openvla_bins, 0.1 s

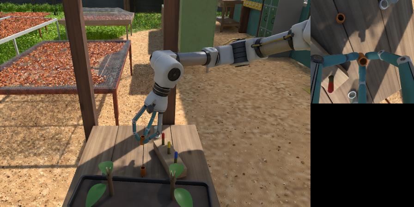R -48 135 902, -32 85 42, -64 -52 57, 14, tips 0 -14 199, 11 6 199, -12 7 199. Base. Camera 1390, 0 -88 -47

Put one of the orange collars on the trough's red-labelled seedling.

124 124 111 128 126 125 0 128 128 128 128 128 128 128 128 128 128 128 128
